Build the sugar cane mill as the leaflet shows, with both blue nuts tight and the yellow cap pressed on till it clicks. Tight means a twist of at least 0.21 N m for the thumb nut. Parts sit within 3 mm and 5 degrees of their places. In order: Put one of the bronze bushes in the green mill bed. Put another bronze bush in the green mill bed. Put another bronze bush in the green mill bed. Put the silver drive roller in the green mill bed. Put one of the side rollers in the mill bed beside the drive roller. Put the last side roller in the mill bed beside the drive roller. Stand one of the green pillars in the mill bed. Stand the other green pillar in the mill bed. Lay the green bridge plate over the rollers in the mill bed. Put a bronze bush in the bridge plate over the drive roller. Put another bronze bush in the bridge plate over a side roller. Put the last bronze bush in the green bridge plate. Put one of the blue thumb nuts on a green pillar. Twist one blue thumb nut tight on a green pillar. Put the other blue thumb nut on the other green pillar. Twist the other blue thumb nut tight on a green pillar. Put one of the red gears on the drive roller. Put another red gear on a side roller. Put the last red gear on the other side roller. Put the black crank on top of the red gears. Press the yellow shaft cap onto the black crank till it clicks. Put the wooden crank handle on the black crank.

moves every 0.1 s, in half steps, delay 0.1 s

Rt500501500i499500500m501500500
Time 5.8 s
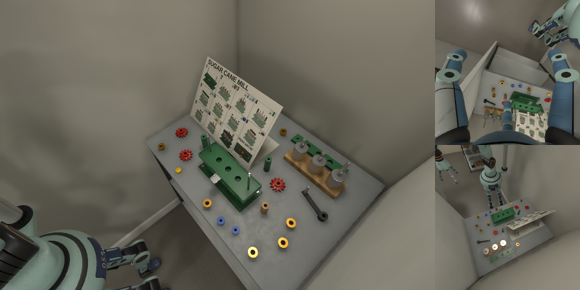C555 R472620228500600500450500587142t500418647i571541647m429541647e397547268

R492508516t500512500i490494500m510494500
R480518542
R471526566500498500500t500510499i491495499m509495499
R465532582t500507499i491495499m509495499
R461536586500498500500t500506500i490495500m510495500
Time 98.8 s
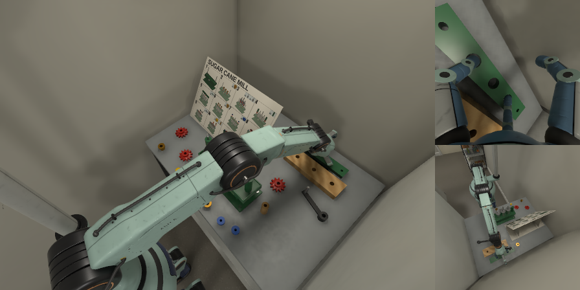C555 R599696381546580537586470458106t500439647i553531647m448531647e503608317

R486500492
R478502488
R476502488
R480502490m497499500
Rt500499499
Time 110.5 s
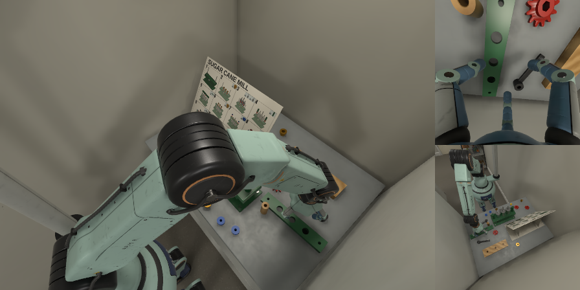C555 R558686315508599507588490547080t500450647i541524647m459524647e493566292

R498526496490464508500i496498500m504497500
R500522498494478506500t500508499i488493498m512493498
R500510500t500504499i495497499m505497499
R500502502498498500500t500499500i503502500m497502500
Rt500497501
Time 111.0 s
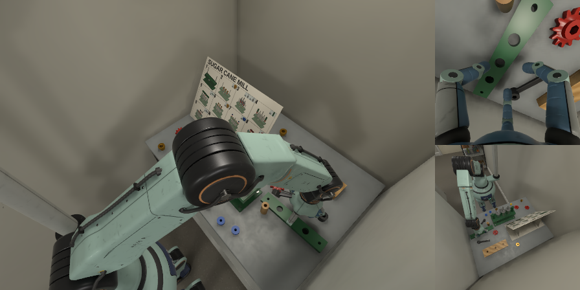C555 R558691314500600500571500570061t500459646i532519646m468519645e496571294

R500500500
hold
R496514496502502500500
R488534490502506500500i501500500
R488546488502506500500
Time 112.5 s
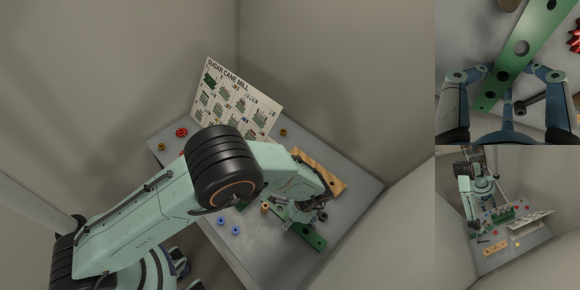C555 R556701312500600500573500568057t500463647i531519647m470519647e499576295

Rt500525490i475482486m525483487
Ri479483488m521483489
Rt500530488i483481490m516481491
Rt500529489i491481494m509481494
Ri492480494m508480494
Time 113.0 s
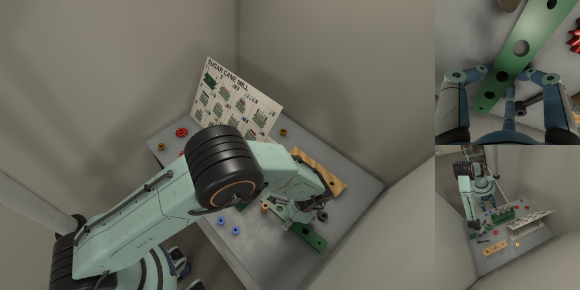C555 R556702312500600500573500568040t500463646i516517642m484517642e499576295

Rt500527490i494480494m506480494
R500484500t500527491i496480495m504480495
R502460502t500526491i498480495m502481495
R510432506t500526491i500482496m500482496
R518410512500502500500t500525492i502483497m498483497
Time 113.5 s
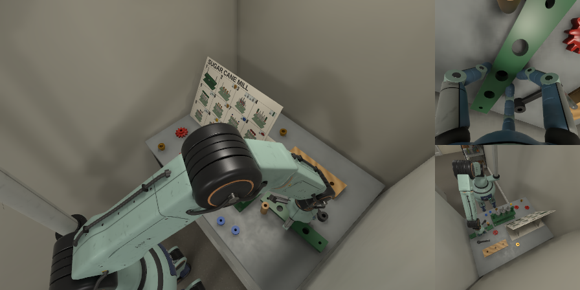C555 R556698312500600501573499568040t500462647i517515643m483515643e498574294

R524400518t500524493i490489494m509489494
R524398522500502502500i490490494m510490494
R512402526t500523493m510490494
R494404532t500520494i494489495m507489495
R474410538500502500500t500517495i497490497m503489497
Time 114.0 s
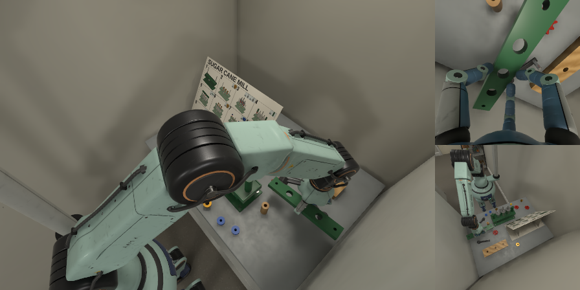C555 R561673317500600501574500567039t500464647i515517643m484517644e491565293

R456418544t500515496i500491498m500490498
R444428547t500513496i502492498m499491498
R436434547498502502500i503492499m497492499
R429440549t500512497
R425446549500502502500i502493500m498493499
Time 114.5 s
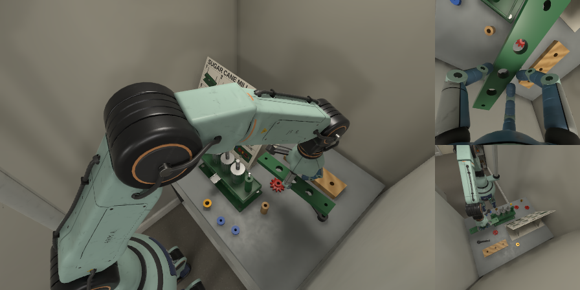C555 R549651329500600500575500566040t500464647i516517643m484517644e478553295

R422448547t500512497i499496499m502491498
R422456547500502502500t500496502i508505504m492504503
R426462545
R456478526500502502500t500495502i507504503
R486494508
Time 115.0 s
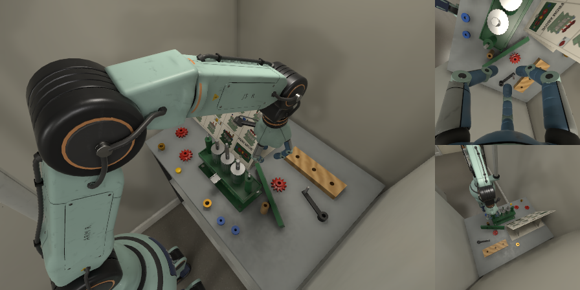C555 R528638342500600500576500565040t500471646i524514646m476514645e462545295

hold
R502500500500500500500
hold
hold
hold
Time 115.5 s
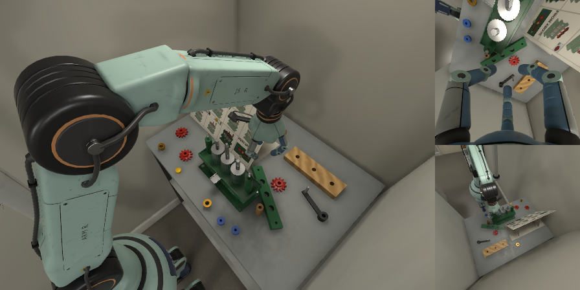C555 R526637343500600500577500564045t500470646i526515647m474515646e461544295

hold
hold
hold
R506486498500504500500t500488500i511506500m490506500
R516478494500512500500t500476500i521512500m479512500
R534494488500528498500t500472500i525514500m475514500
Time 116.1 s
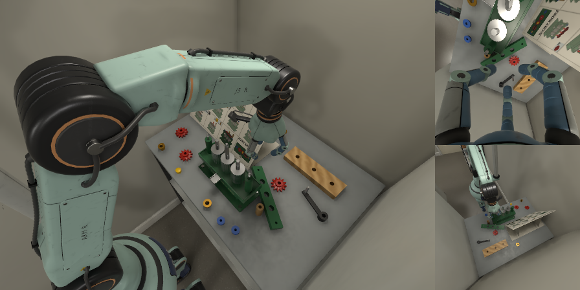C555 R527636343500600500577500563050t500467647i528516647m471517646e461544295

R552524481500542498500
R558552481502556498500m491505500
R556572481502564496500
R550582483502568496500
R544586486502566496500
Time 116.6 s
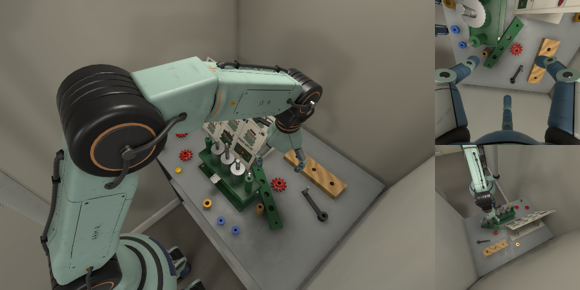C555 R540645338501600500597499526106t500439647i553530647m447530647e470549297

R530586488504564496500
R514586492504562496500
R500590494504562496500
R492594494504564496500
R486596494504566496500
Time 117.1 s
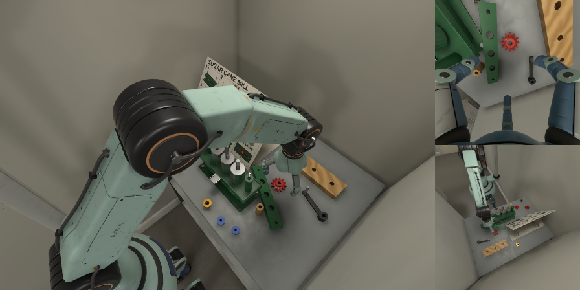C555 R546669335504600501594496465106t500439647i553530647m447530647e481558300

R484592496506564496500
R486578498504546496500
R490558498502528498500
R494530500502514498500
R498510500
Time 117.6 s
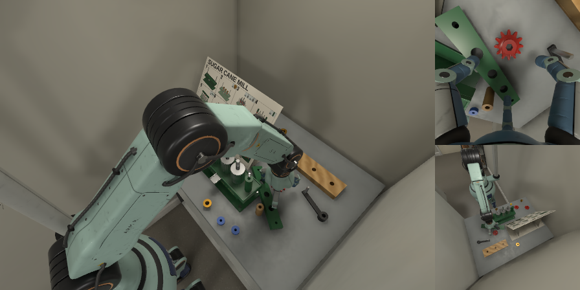C555 R543691334508600501566496425106t500439647i553530647m447530647e487566305

hold
hold
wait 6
R500502500
R498506500500500502500
R498510500
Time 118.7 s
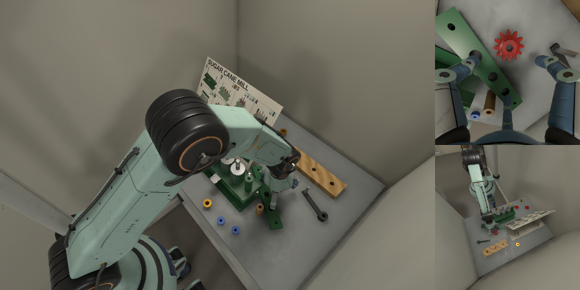C555 R543692335508600502565496424106t500439647i553530647m447530647e487566305

R498510500
R498510502
R496510502
R498512500
R498512500
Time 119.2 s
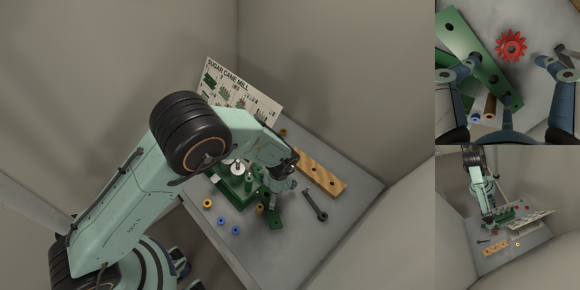C555 R542695335507600502565496424106t500439647i553530647m447530647e488568306

R498510500
R498510500
R498510498
R498510498
R498508500
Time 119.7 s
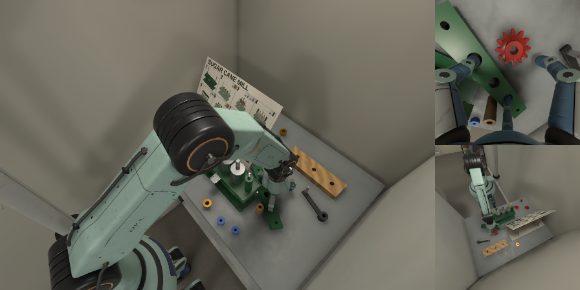C555 R542698335507600502565496424106t500439647i553530647m447531647e489569306

hold
R500498500
Rt500499500m498500500
hold
hold
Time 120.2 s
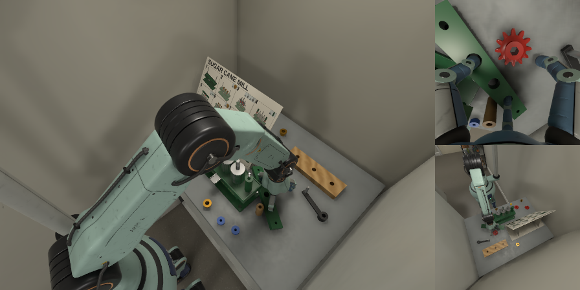C555 R542699335507600501565496424105t500439647i553530647m448530647e489570307

hold
Rm498501499
R498500498t500504500i496498500m503498500
Rt500510500i488494500m511494500
R498500500t500517499i479488499m520488499
R498500500t500522498i475485496m526485496
Rm524483496
Rt500525496i485491495m525477493
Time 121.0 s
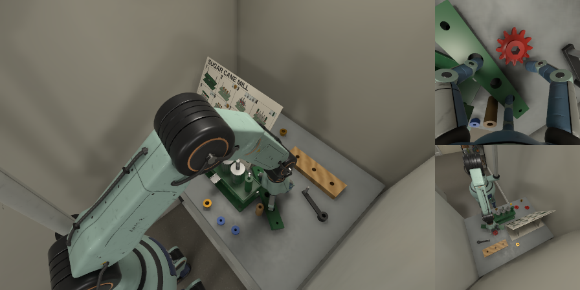C555 R541699335507600501565496424081t500446647i533519646m456531647e489569307

Rt500526496i491495497m523474493
Rm522472493
Ri499500500m521471493
hold
Rm520470493
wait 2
Rm520469493
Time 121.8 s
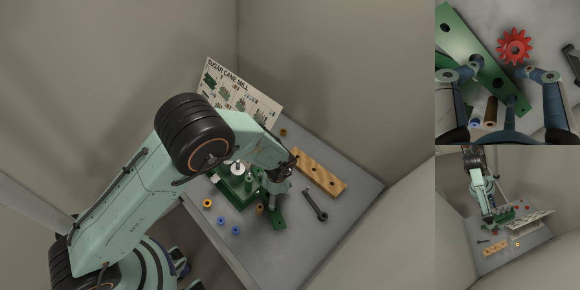C555 R542699335507600502565496424069t500448646i519511641m459533647e489569307

hold
Rm519468493
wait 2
R504484500
R510470496500498498500m519468493
R518468480502490494500
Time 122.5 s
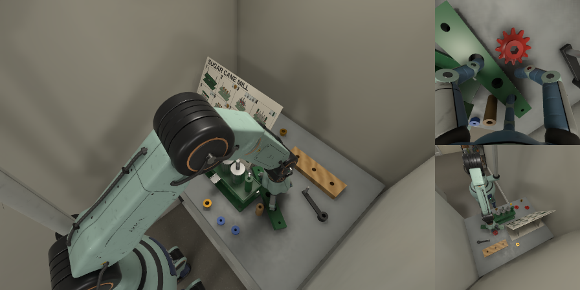C555 R542697335508600502565496424069t500447646i519511641m458532647e489569306

R522472464506484490500
R524478454506480488500m519468493
R525482448506476486500
R525492446508476484500
R525498448508476484500
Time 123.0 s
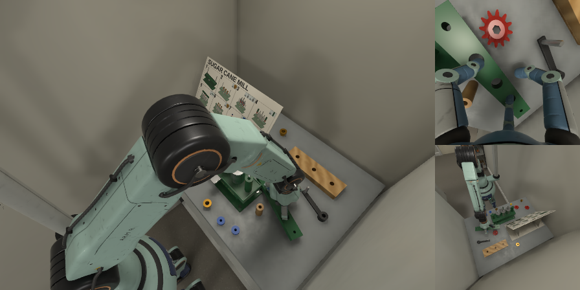C555 R549691324518598509577492436070t500447646i519511641m456531647e487563298

R525508450506476486500
R525514450506478488500
R522516454504480488500
R518514460502482490500
R510508478502490494500
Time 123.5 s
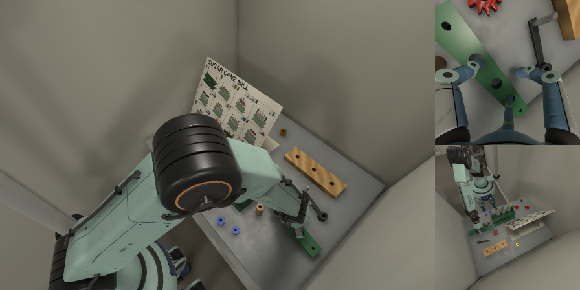C555 R556695311527594520587485452070t500447646i519511641m455530647e491563289

hold
hold
R498498500
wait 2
R498500498
hold
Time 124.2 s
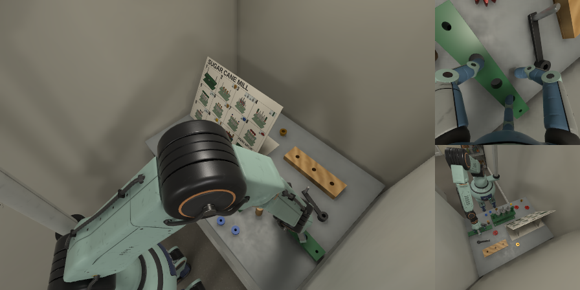C555 R557695310528593522588484455070t500447646i519511641m455530647e493564287

hold
hold
R498502500
R498506502498500500500
R500508502t501525496m520469493
R500508502498500500500
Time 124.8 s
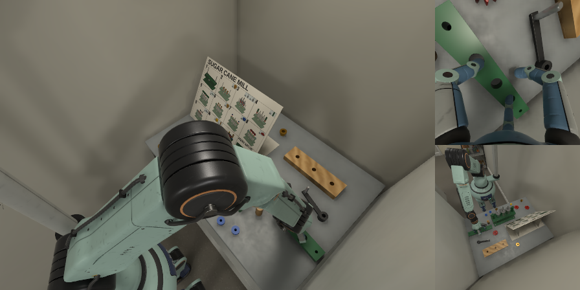C555 R557696310528593522588484455070t500447646i519511641m455530647e493565288

R500508500
R498506500
R498506498
R498508498
hold
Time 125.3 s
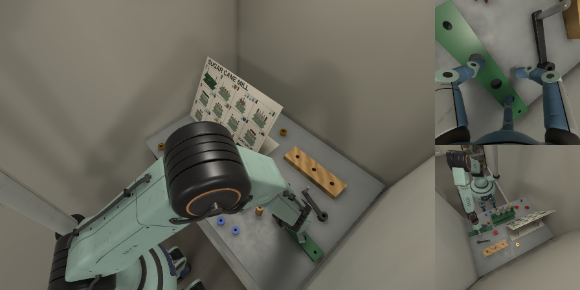C555 R557699310529594521588483455071t500447646i519511641m453530647e494566288

R500496500
hold
R500498500
hold
hold
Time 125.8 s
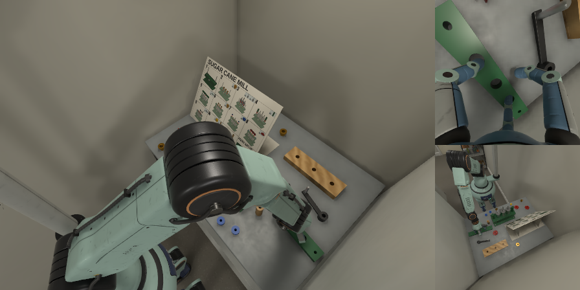C555 R557698310529594521588483455071t500447646i519511641m453530647e494566288

hold
R498502500500500500500t500513499m514486498
R500498500500498500500t500501500m500500501
R500480500498494500500t500498500i502501500m498501500
R502464502494488500500t500496500i504502500m497501500
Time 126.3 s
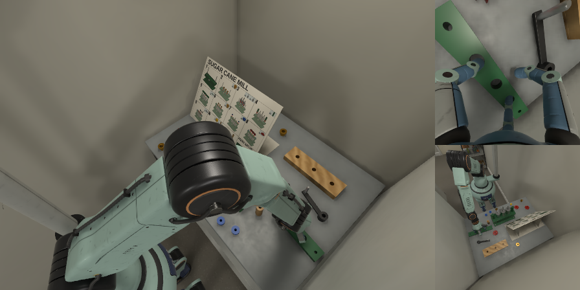C555 R557698310529594521588483456073t500447647i519511641m452531647e494566289

R500462504486468502500t500490500i516509503m492503500
R500470502476448506500t500505500i518510505m503495500
R502472500474440508500t500514500m508493500
R502476498474438510500t500514500
R498480496478440510500t500505500m509494500
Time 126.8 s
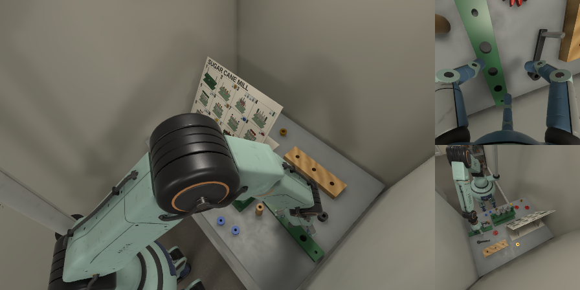C555 R557689310518597513598482497080t500452647i537521646m454527647e491562289

R494486494480444510500t500502500i497499500m503498500
R492498494482446510500t500508499i490495499m509495499
R492512494486448512500t500502500i498499500m502499500
R496522496490456512500t500499500i504502500m501499500
R500524498492468508500
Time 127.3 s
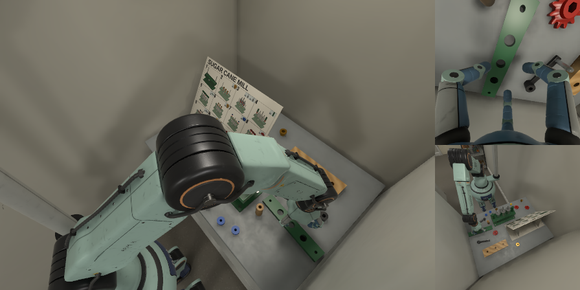C555 R555688308504600503587496548067t500458646i533520646m462522647e492565290

R500516500496484504500t500498500
R500506502
R500500502500500500500
R500500500
R500504500
R500522496
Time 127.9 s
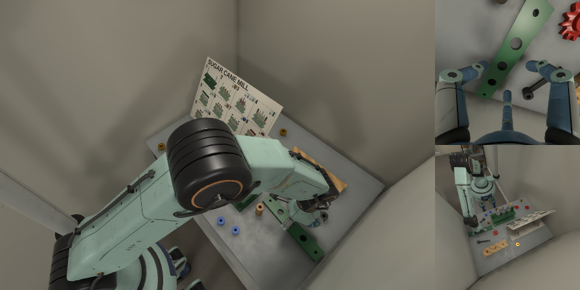C555 R555691308500600500582500558073t500456647i538522646m461522647e495568292

R500540494500502500500
R500546496
R502542500
R500526500
hold
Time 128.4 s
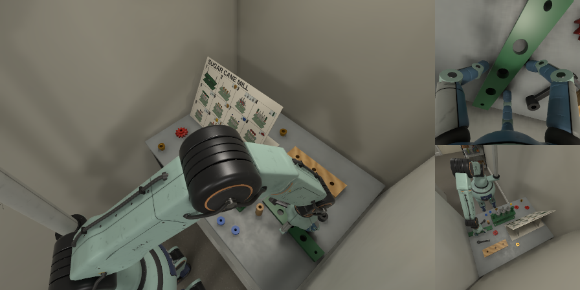C555 R555701307500600500582500557073t500456647i538522646m461522647e499574292

hold
Rt500506500i495497501m505497500
Rt500512500i490494501m511494500
Rt500512500i490494500
Rt500502499i497498499m503498499
